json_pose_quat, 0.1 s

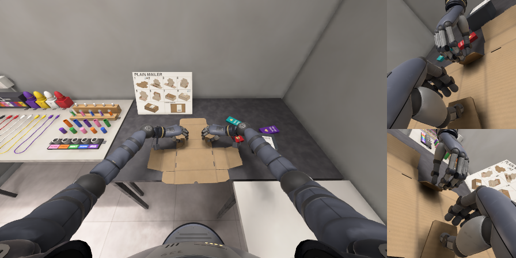R 604 -80 52, 12 42 -90, 26 86 44, 20, tips 15 30 124, 21 65 126, 4 65 125, -12 66 122, -28 68 109. L 600 59 54, 15 -41 -90, -30 85 -44, 20, tips 15 -30 124, 21 -65 125, 4 -65 125, -12 -66 122, -28 -68 109. Base. Head 0 48. Camera 129 0 672, 67 0 -74, 0 -100 0
{"right": {"position": [0.604, -0.080, 0.052], "rotation": [0.030, 0.139, 0.965, 0.221], "gripper": 0.020, "thumb": [0.015, 0.030, 0.124], "index": [0.021, 0.065, 0.126], "middle": [0.004, 0.065, 0.125], "ring": [-0.012, 0.066, 0.122], "little": [-0.028, 0.068, 0.109]}, "left": {"position": [0.600, 0.059, 0.054], "rotation": [0.038, -0.166, 0.960, -0.220], "gripper": 0.020, "thumb": [0.015, -0.030, 0.124], "index": [0.021, -0.065, 0.125], "middle": [0.004, -0.065, 0.125], "ring": [-0.012, -0.066, 0.122], "little": [-0.028, -0.068, 0.109]}, "base": [0.000, 0.000, 0.000], "head": [-0.001, 0.837]}

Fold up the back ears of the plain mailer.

{"right": {"position": [0.605, -0.107, 0.065], "middle": [0.004, 0.066, 0.125]}, "left": {"position": [0.599, 0.086, 0.066], "rotation": [0.038, -0.165, 0.961, -0.220], "thumb": [0.015, -0.029, 0.124], "index": [0.021, -0.064, 0.125]}}
